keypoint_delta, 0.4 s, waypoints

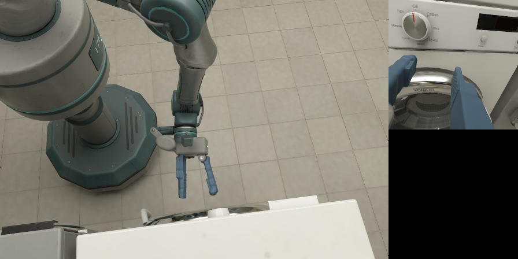R -20 815 141, 0 17 -99, -98 22 4, 66. Camera 1519, 0 93 37, 100 0 0

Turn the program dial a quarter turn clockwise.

R528443488532478513530444484
